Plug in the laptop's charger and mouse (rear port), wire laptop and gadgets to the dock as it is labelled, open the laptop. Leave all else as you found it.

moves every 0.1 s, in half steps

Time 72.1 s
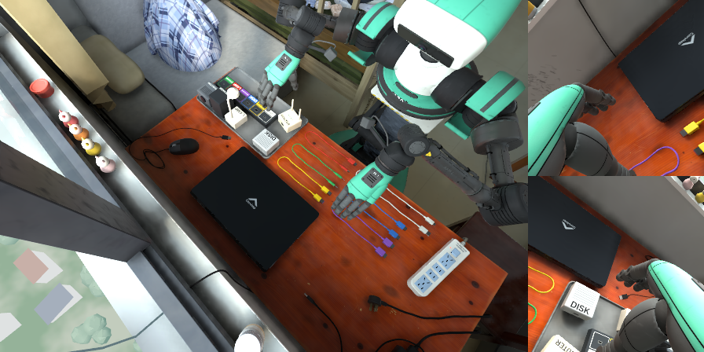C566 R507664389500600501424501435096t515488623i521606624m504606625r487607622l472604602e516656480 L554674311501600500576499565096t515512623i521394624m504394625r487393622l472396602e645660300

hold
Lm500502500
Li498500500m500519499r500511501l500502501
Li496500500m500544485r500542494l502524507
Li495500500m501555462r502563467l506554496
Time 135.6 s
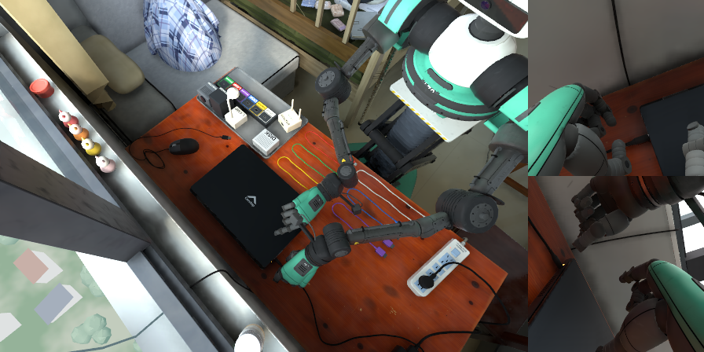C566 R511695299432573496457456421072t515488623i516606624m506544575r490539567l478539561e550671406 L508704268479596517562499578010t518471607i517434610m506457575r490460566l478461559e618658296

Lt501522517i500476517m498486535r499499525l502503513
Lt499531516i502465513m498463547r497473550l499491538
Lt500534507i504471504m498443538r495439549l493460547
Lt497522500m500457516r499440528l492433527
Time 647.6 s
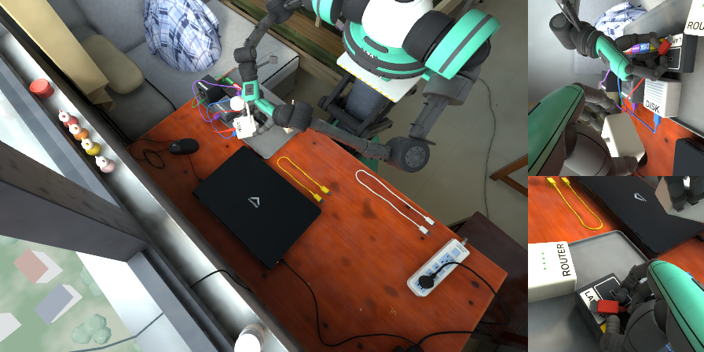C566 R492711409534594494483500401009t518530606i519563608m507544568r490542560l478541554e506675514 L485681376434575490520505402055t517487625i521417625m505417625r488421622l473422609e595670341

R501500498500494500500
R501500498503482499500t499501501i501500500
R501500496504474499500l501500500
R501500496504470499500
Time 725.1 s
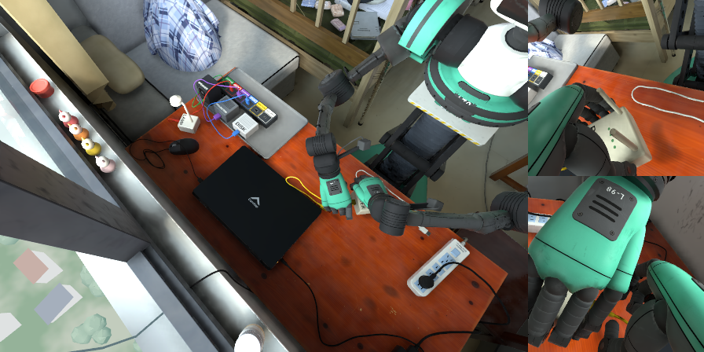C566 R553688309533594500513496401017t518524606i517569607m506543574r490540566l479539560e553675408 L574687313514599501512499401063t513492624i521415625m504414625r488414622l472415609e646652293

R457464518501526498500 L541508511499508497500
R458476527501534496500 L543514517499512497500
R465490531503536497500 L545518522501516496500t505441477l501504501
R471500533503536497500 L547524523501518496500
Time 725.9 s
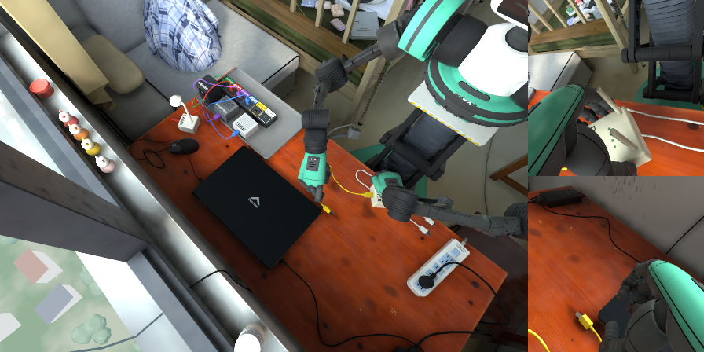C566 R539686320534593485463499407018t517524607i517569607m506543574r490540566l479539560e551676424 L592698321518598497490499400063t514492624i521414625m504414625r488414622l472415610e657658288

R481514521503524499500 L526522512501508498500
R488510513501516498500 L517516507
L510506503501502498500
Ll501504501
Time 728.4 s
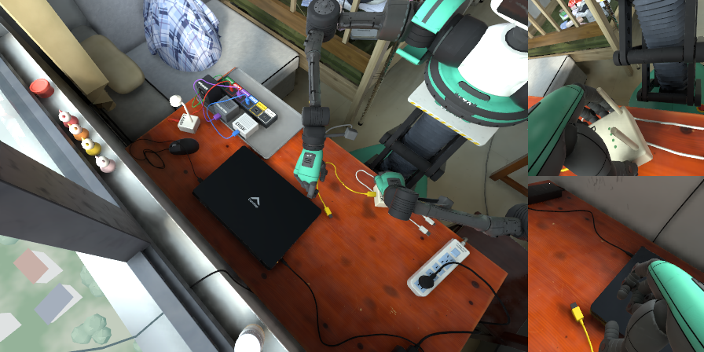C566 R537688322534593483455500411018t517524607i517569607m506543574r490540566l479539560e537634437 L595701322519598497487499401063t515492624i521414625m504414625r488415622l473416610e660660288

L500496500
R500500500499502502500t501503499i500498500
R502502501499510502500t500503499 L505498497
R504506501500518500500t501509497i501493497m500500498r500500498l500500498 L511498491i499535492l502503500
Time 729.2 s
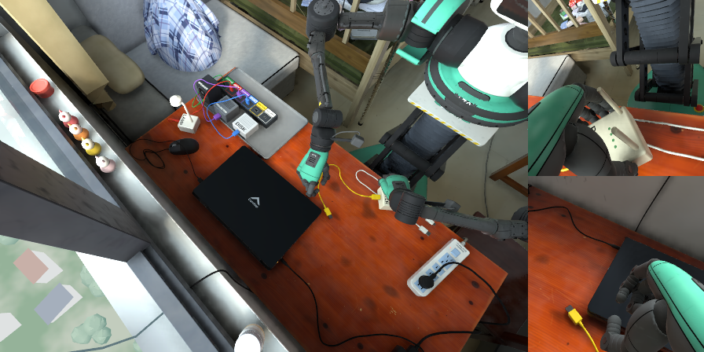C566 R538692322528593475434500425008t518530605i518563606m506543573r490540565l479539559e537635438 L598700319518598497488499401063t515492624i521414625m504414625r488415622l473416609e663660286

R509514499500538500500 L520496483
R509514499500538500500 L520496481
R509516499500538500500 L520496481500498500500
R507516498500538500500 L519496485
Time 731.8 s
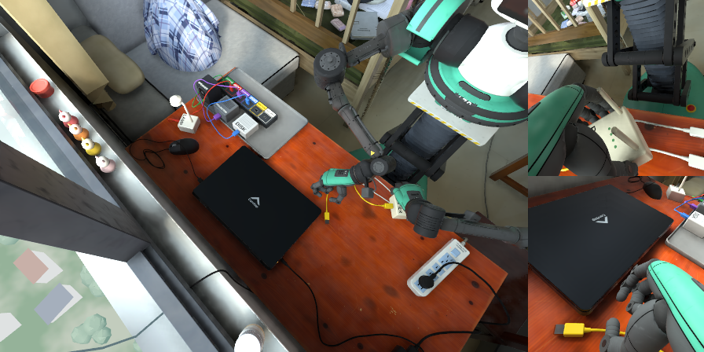C566 R544708319485593465408500540013t517527606i517566608m506543574r490540566l479539559e543650403 L606699313519598498491499400063t515492624i521414625m504414625r488415622l473416609e672659283

R515526486500498500500t500502500i500498500m500500501r500501500l501500500
R515532486t501504499i501496499m499500500r500500499
R511530491500498500500t501510497i502491496m500500497r500500497l500500498
R506524495t500499500i500499500m500501500r500500501l500500501
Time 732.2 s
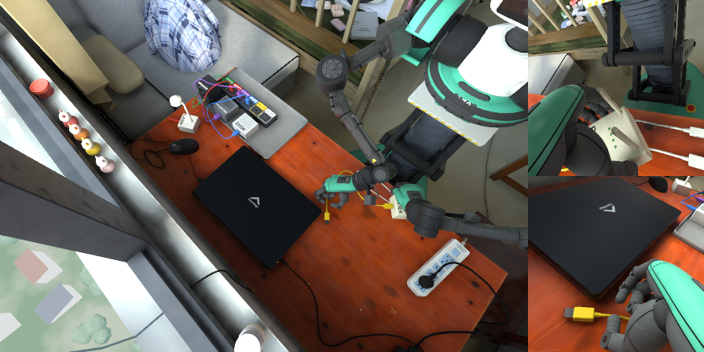C566 R547714317485593465408500539007t518531605i518563607m506543574r490540566l479539559e545653400 L606699312518598498491499400063t515492624i521414625m504414625r488415622l473416609e672659283

R503516499t499497502i499503502m500500501r500500501l500500501
R500512500m500500502 Lm501518496l500504501
R500508500t500498501m500500501
R500506500
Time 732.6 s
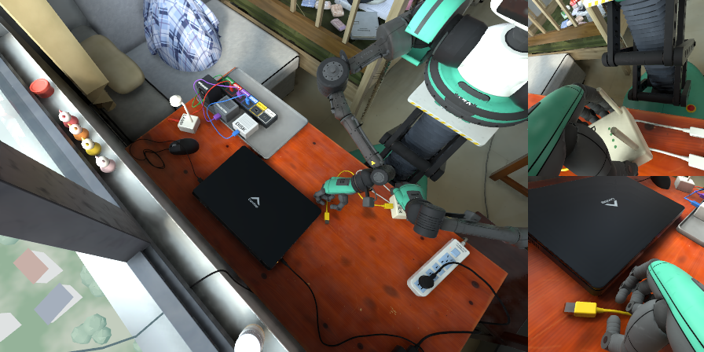C566 R547717316486593465408500539008t517530607i518563608m506543574r490540566l479539560e546655399 L606699312519598498491499400063t515492624i521414625m504414625r488415622l472416610e672659283

R502504501
hold
R499502502
R499500502 Ll502503500
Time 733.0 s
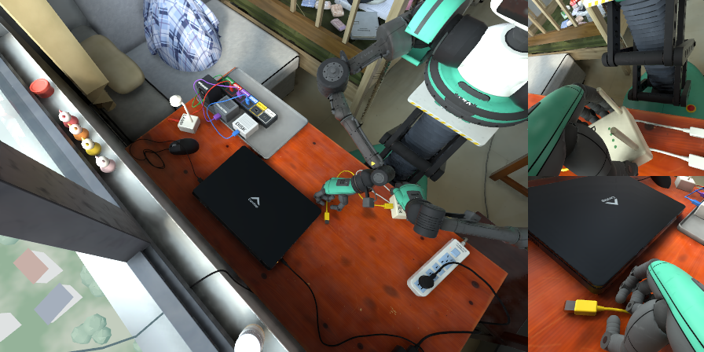C566 R547718316486593465408500539008t518530606i518564608m506544574r490540566l479539560e546655399 L606699312519598498491499400063t515492624i521414625m504414625r488415622l472416610e672659283

hold
hold
Rt500503500i500497500
Rt500505500i501495500
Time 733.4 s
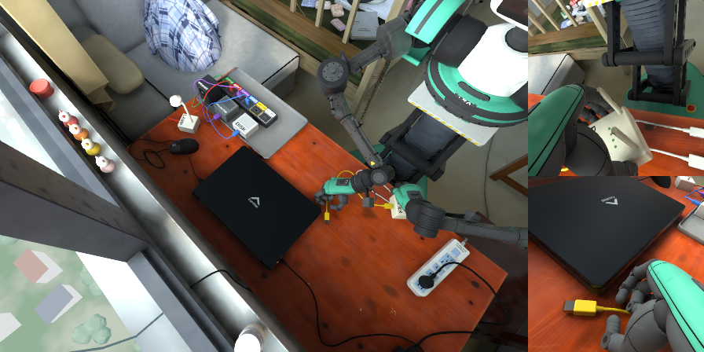C566 R547718316486593465408500539008t518531606i518563608m506544574r490540566l479539560e546655399 L606699312519598498491499400063t515492624i521414625m504414625r488415622l473416609e672659283

Ri501495500
Ri501495500
Ri500495500
Rt500501500i500495500
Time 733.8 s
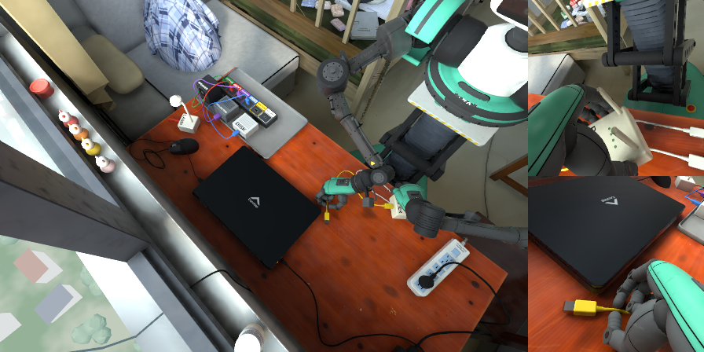C566 R547718316486593465408500539000t518535606i519557608m506544574r490540566l479539560e546655399 L606699312519598498491499400063t515492624i521414625m504414625r488415622l473416609e672659283

Rt500502500i501495500
Rt500503500i501495499
Rt500503500i501495499
Rt500504500i500495499
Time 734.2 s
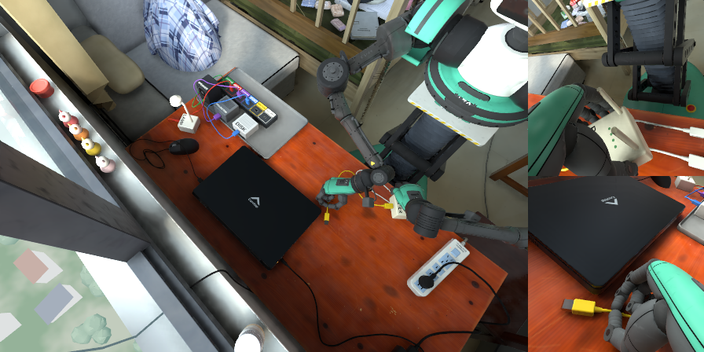C566 R547718316486593465408500539000t518538607i520551608m506544574r490540566l479539560e546655399 L606699312519598498491499400063t515492624i521414625m504414625r488415622l473416609e672659283

Rt500504500
Rt500505499
Rt500503498i501497497
Rt501506496i502494495m500500498r500500498l500500498
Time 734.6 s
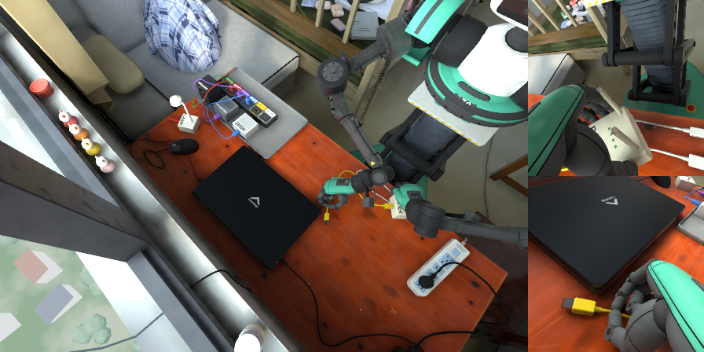C566 R547718316486593465408500539000t517538607i519551609m506544574r490540566l479539560e546655399 L606699312519598498491499400063t515492624i521414625m504414625r488415622l473416609e672659283

Rt501508495i502492494m500500497r500500497
Rm500500497l501500497
Rm500500497r500500497
Rm500500497r500500497l501501497
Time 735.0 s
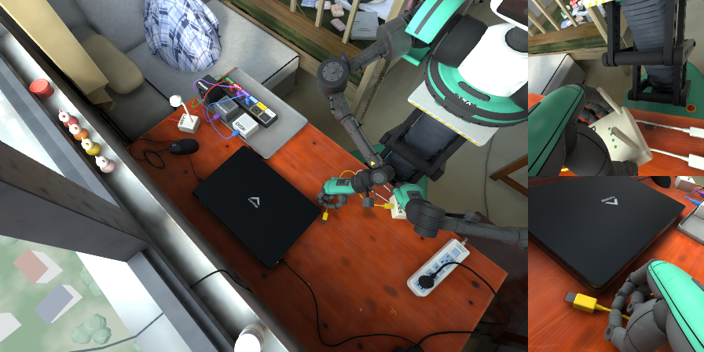C566 R547718316486593465408500539000t517538607i519551608m506544571r490540563l479539557e546655399 L606699312519598498491499400063t515492624i521414625m504414625r488415622l473416609e672659283

Rm500500497r500500497
Rm500500497r500500497l500500498
R500500500m500500497r500500497l500500498
R500502500m500500497l500500498 Lr501509500l501504501
R500504500m500500497r500501498l500501498
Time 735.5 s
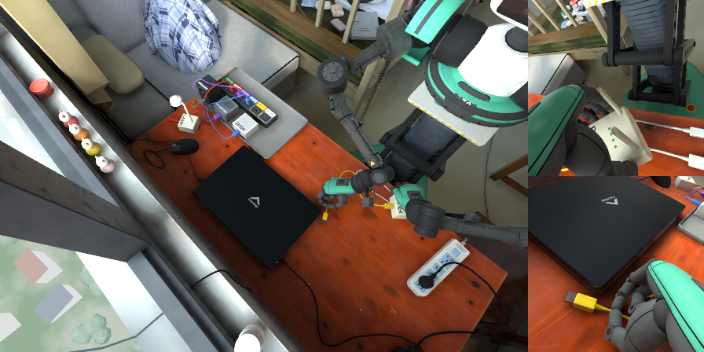C566 R547718316486593465408500539000t517538607i519551608m507544566r491540558l479540553e546655399 L606699312519598498491499400063t515492624i521414625m504414625r488415622l473416609e672659283

R502504501
Rm500501498l500501499
R500502500r499501499l500501499
R500504500
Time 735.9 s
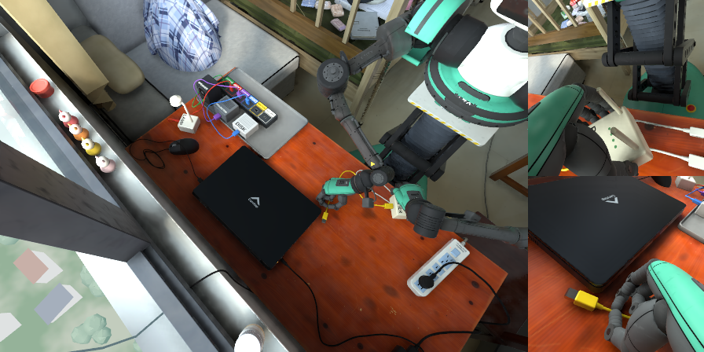C566 R547719316486593465408500539000t518538607i519551608m507545563r490541557l478541552e546655399 L606699312519598498491499400063t515492624i521414625m504414625r488415622l473416610e672659283

R500500500t501506497i502493496r499501499
Rr500502499
hold
R500498500
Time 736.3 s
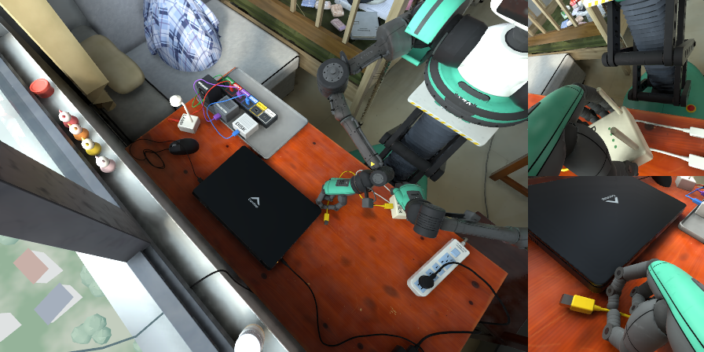C566 R547719316486593465408500539000t520538607i524549608m507545563r490543556l478542551e546656399 L606699312519598498491499400063t515492624i521414625m504414625r488415622l473416610e672659283

Rt499507496i496495496
hold
Rt499506497
Rt501505498i500495497m500500501r500500501
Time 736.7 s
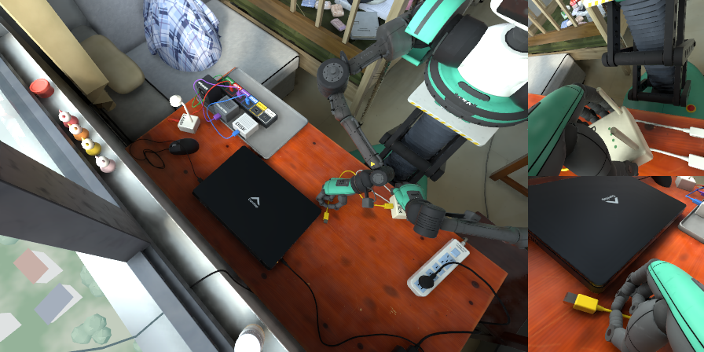C566 R547719316486593465408500539000t516538607i519550608m507545563r490543556l478542551e546655399 L606699312519598498491499400063t515492624i521414625m504414625r488415622l473416610e672659283

Rt501504498i501496497l500500501
Rt501502498i500499498m500499503r500499502l501499502
Rt501498499i499506499m500500504r500498506l501498505
Rt501495499i499510499m500499508r500498508l501498507
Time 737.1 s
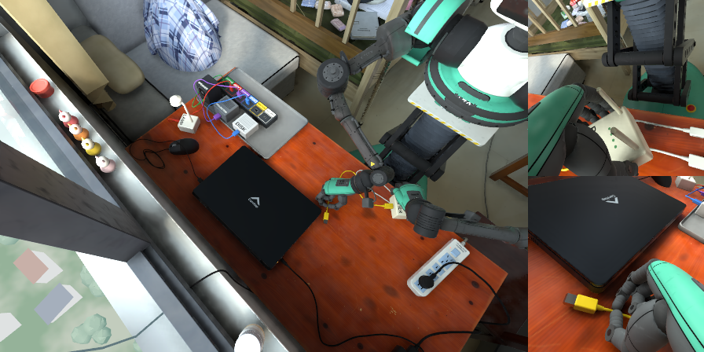C566 R547719316486593465408500539000t517538606i519554607m507544567r490541560l479540555e546655399 L606699312519598498491499400063t515492624i521414625m504414625r488415622l473416610e672659283

Rt501494500i499510500
Rm500500505r500499504l500499504
Rt500499501i500502501
R500500500m500500502
hold
R502502501
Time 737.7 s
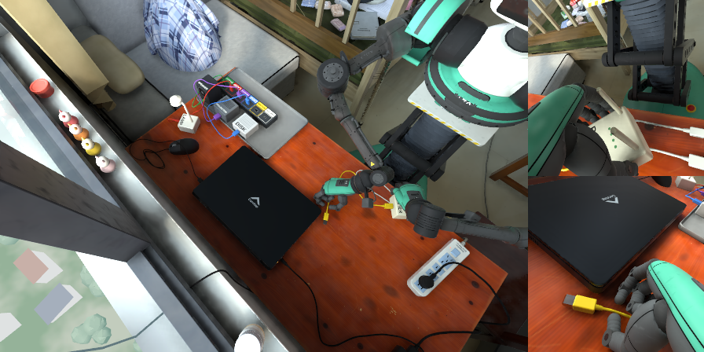C566 R547719316486593465408500539004t518533607i518562608m507543574r490540566l479539560e546656399 L606699312519598498491499400063t515492624i521414625m504414625r488415622l473416610e672659283

hold
Rt500499500
R499500502
Rt500502500i500497500
Rt500504500i500495500
Ri500495500
Rt500503500i501495500 Lt505440477l502503500
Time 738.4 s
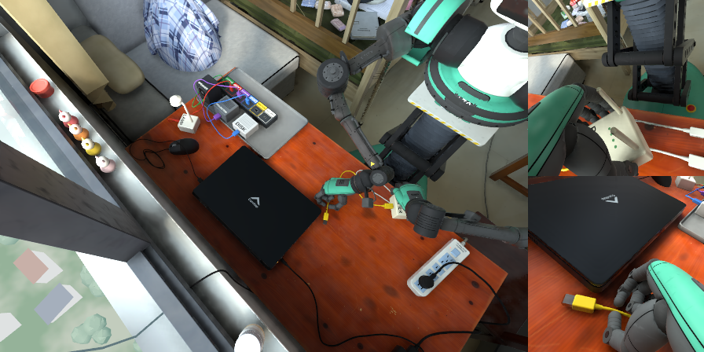C566 R547719317486593465408500539000t518536606i518557608m507543574r490540566l479539560e546656399 L606699312519598498491499400063t515492624i521414625m504414625r488415622l473416610e672659283

Ri501495500
Ri501495500
Rt499502500i500495499
Rt499504500i500495499
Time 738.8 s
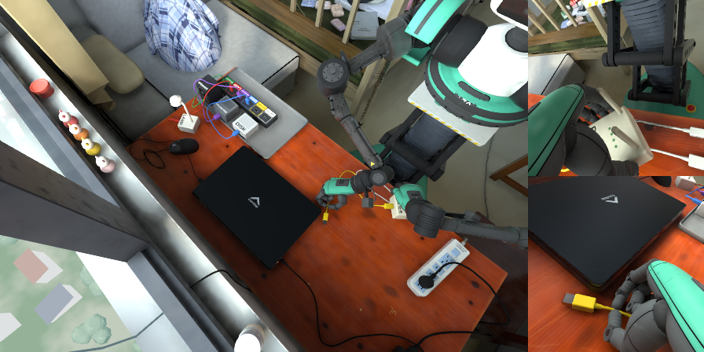C566 R547719317486593465408500539000t518537607i519552609m507543574r490540566l479539560e546656400 L606699312519598498491499400063t516492624i521414625m504414625r488415622l473416609e672659283

Ri501495498
Rt500500499i501498499
Rt500503498i501496497m499500499r500500499l500501499
Rt500506496i501493495m500500497r500500497l501500497
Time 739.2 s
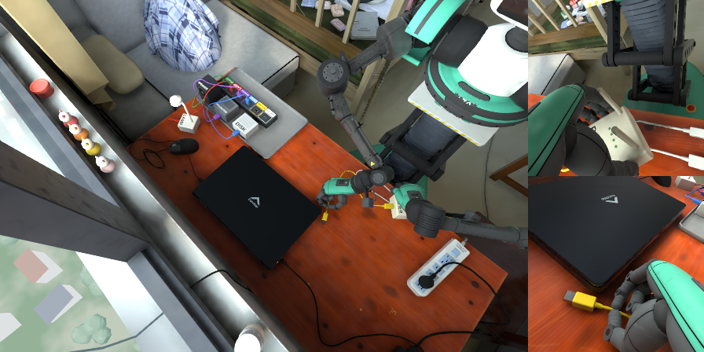C566 R547719317486593465408500539000t518538607i520552609m507543574r490540566l479539560e546656400 L606699312519598498491499400063t516492624i521414625m504414625r488415622l473416609e672659283

Rt500508496i501493495
Rm500500497r500500497l501500497
Rm500500497r500500497l501500497
Rt500505498i501495497m500500497r500500497
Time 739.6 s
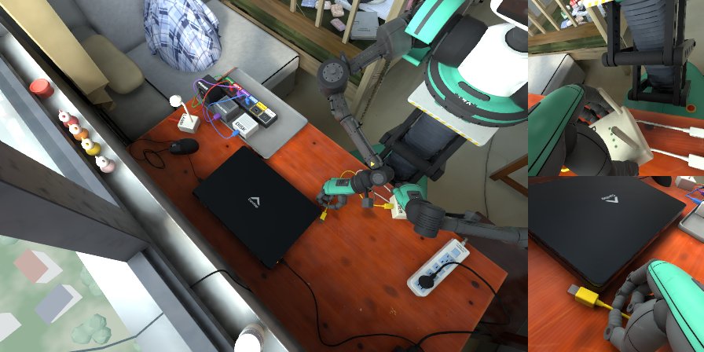C566 R547719316486593465408500539000t518538606i519551608m506544570r490540562l479539556e546656399 L606699312519598498491499400063t516492624i521414625m504414625r488415622l473416609e672659283

Rt500503498i501496498m500500497r500500497l500500498
Rm500500497r499501498l500501499
hold
Rr499502500l500501500
hold
Rm500500501r500501500
R500500500 Lt503440477l501504501
R502502501
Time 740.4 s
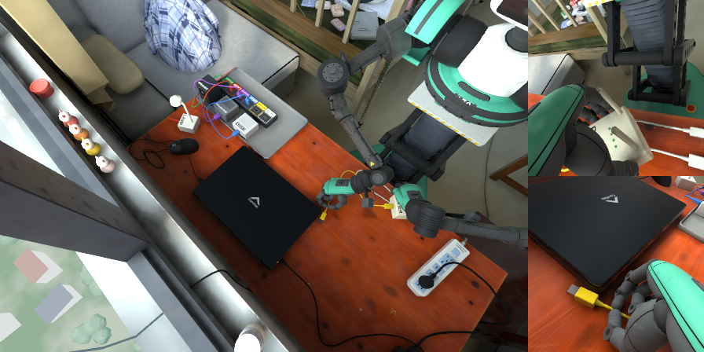C566 R547719316486593465408500539000t518538606i520551608m507544567r490541559l479540554e546656399 L606699312519598498491499400063t516492624i521414625m504414625r488415622l473416610e672659283

R503502503t499504499
R506502506
R509502511
R512502514t499505498i500495497m500501499r500501499l500501499
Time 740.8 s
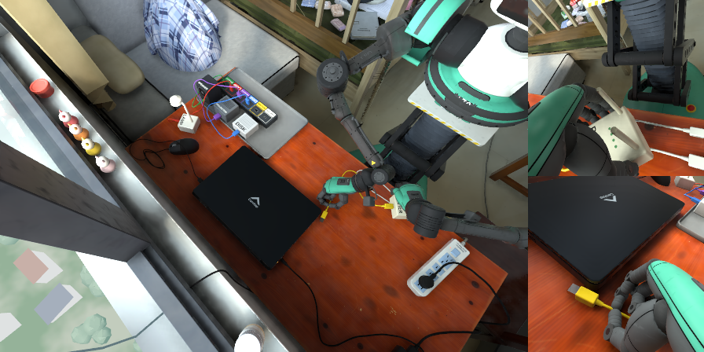C566 R548719318486593465408500539000t518538606i520551608m507544567r490541559l479540554e546656400 L606699312519598498491499400063t516492624i521414625m504414625r488415622l473416610e672659283

R514502517m500501498r500501498l500501498 Ll502503500
R515502519t500506497i501494496m500500497
R517504520m500500497r500501498l500501498
R518504522t500507497i501493496
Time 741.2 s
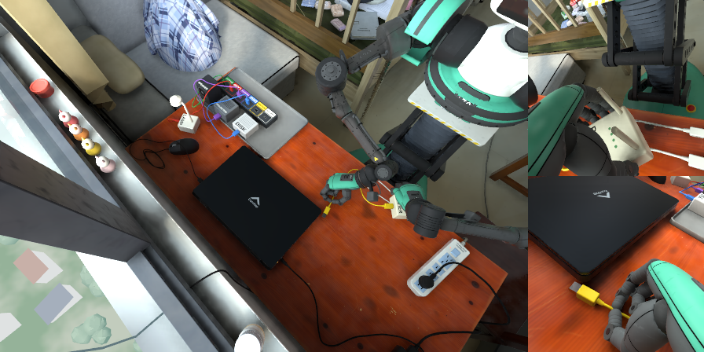C566 R551719321486592465408500539000t518538606i519551608m507544564r490543557l478542552e545657402 L606699312519598498491499400063t516492624i521414625m504414625r488415622l473416609e672659283

R520502523m500501499
R518502522r500500499
R515502519
R512504516e497496503
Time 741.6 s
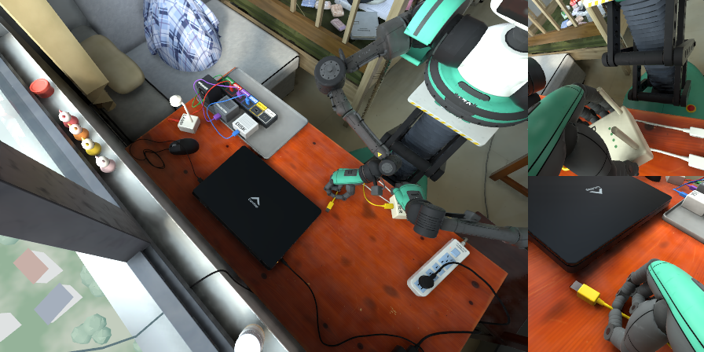C566 R555719326486592465408500539000t518539606i519551608m507545563r490543556l478542551e545658404 L606699312519598498491499400063t516492624i521414625m504414625r488415622l473416609e672659283

R508504509e498496499
hold
hold
R501500503t500506497
R501496503t500502498i501499498m500500502r500499502l501499501
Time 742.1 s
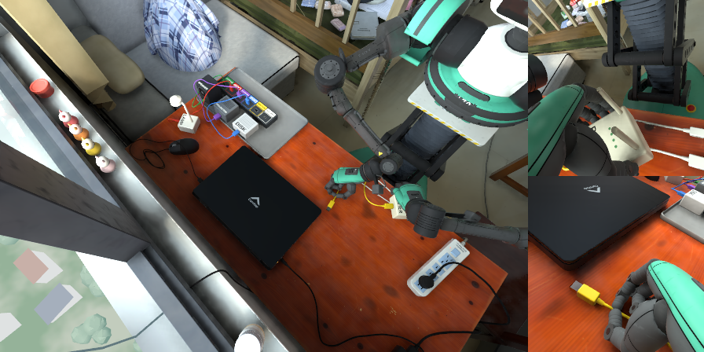C566 R555719326486593465408500539000t518539606i519551608m507545563r490543556l478542551e544657404 L606699312519598498491499400063t516492624i521414625m504414625r488415622l473416609e672659283

R502492501t499494500i499509500m500499503r500499504l501499503
R500490500t499489501i498515500m500499509r500498508l501497506
R500490500t499487502i497515500m500500507l501498507
R500490500t500492501i499509500m500500506
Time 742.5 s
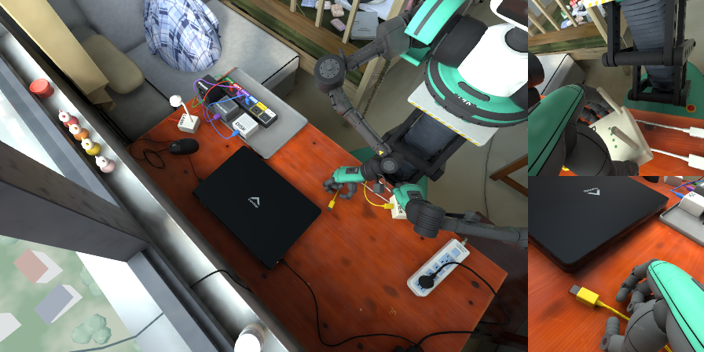C566 R555717326486593465408500539013t517527607i517566608m507544571r490540564l479539558e544656405 L606699312519598498491499400063t516492624i521414625m504414625r488415622l473416609e672659283

Rt500497499i500503500m500500504r500500502l500500502
Rt500500499r500500502l500500501
hold
hold
R499500496 L503498499
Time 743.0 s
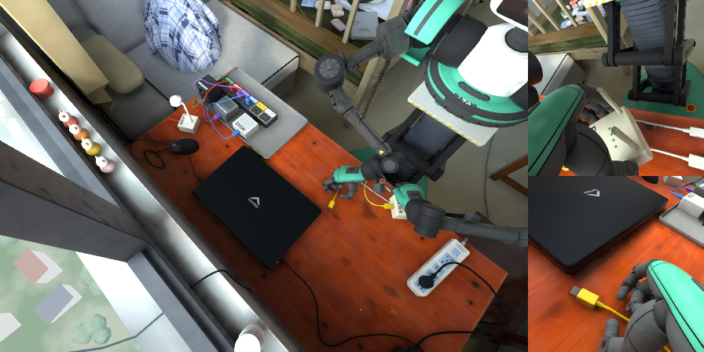C566 R555717326486593465408500539015t517526606i518568608m507544575r490540566l479539560e544656404 L606699312519598498491499400063t516492624i521414625m504414625r488415622l473416609e672659283

R497500491500504500500 L505498497
R494500486500506500500 L508498496
R491500482500508500500
R489502482500508500500 L505498497t502440477r501509499l501504501
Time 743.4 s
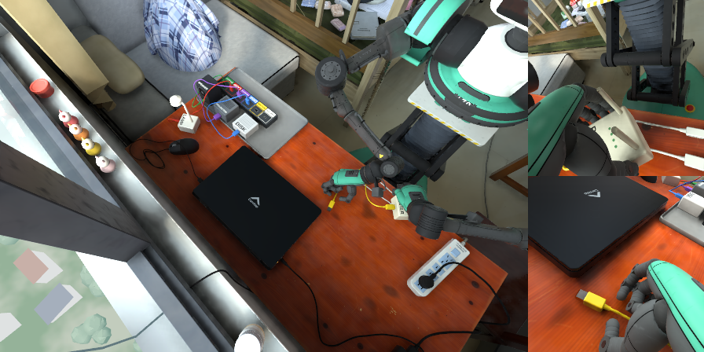C566 R554717324485593466409500541015t517526606i518568608m507544575r490540566l479539560e545657402 L607699312519598498491499400063t516492624i521414625m504414625r488415622l473416609e673659283

R491502482500508500500 L505498497
R493502483500506500500 L508498496
R495504484500506500500 L508498496
R495508490 L508498496
